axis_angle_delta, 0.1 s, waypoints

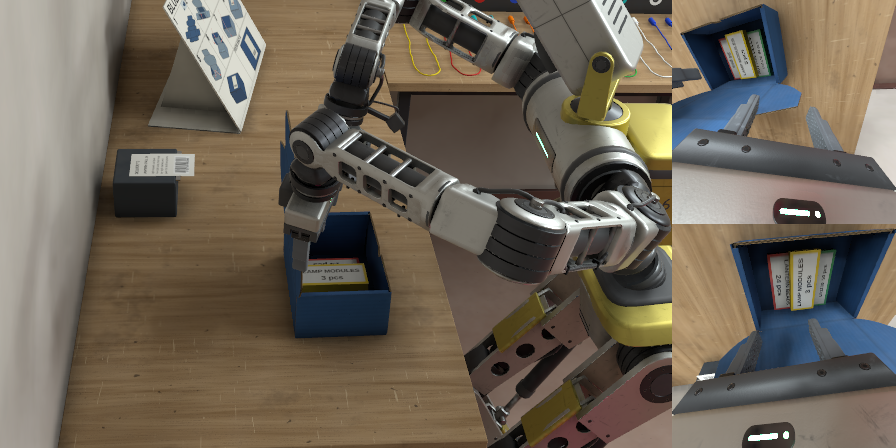R 438 -62 170, 20 13 -97, -20 98 9, 66. L 479 163 221, 1 -27 -96, 37 90 -25, 67. Base. Camera 594 1378 1093, -10 -82 -57, -99 9 5

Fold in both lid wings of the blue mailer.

right position: 1.6 -4.8 4.6; rotation: 0.33 0.46 0.82 10.2
left position: 1.3 -0.9 1.0; rotation: -0.49 0.02 -0.87 2.5
base: -0.1 0.0 0.0
